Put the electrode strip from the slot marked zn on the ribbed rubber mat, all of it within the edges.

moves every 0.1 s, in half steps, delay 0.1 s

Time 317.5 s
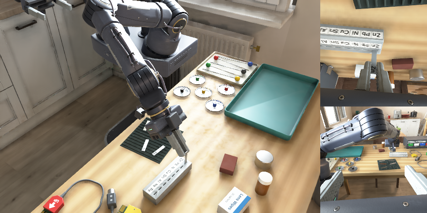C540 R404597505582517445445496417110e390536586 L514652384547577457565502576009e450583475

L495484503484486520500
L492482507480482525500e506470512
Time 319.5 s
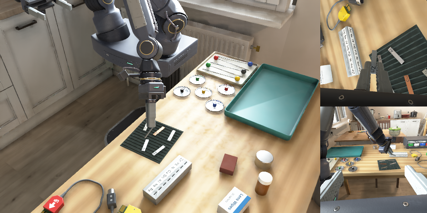C540 R404597505582517445445496417110e391536586 L487650409497578438459556572009e467547494

L475516528498482534500
L476518527500482536500
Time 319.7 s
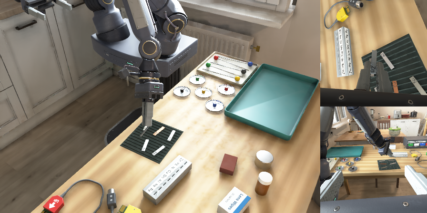C540 R404597505582517445445496417110e391536586 L484651411491577436448551569009e465548495

L480520525501482537500
L481522523503482538500
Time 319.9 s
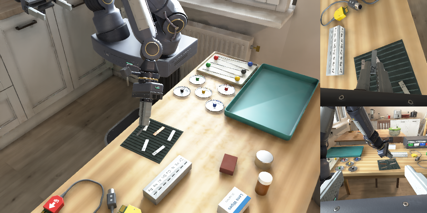C540 R404597505582517445445496417110e391536586 L482654414486575436437543565009e465549494

L485524519503484538500
L488526518506486538500
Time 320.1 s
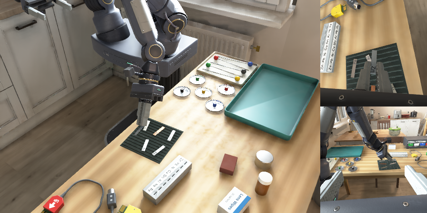C540 R404597505582517445445496417110e391536586 L480656416479574436428534561009e465550491

L490526515506486538500
L493524512507486536500
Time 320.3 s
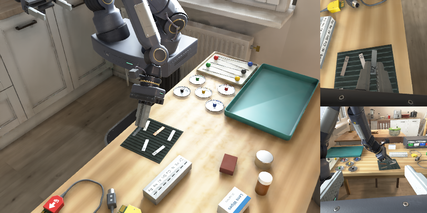C540 R404597505582517445445496417110e391536586 L479659417473572436422522558009e468551487

L497522507508488532500
L499520504507490526500
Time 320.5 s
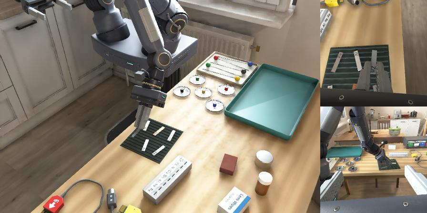C540 R404597505582517445445496417110e391536586 L478661418468570436417511555009e470552483

L500516503505494519500
L503510502504496514500
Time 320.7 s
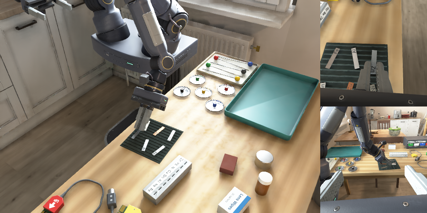C540 R404597505582517445445496417110e391536586 L478663418464569437415504552009e472554479

L502504501504498508500
hold
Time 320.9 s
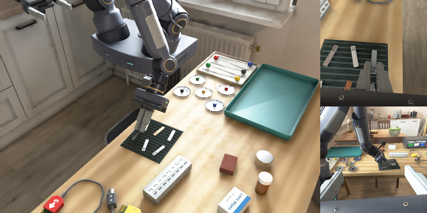C540 R404597505582517445445496417110e391536586 L479664418462568438414500552009e474554478

L500500503499500502500
hold
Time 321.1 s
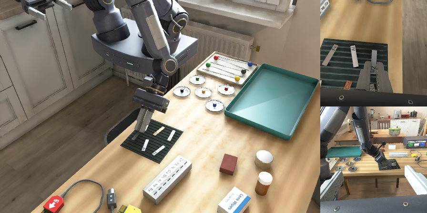C540 R404597505582517445445496417110e391536586 L478664418462568437414500552009e474554478

hold
L500508503
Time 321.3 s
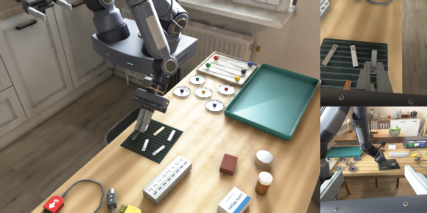C540 R404597505582517445445496417110e391536586 L478664419462568437414500552009e474554478

L500518503
L499518502
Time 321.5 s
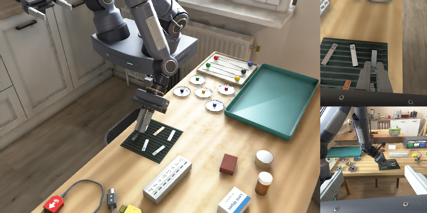C540 R404597505582517445445496417110e391536586 L478666419462568437414500551009e473556476

L500510500
hold
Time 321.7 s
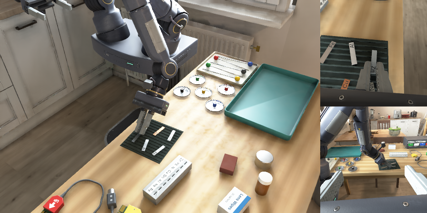C540 R404597505582517445445496417110e391536586 L478667419462568437414500552009e472558475

hold
hold
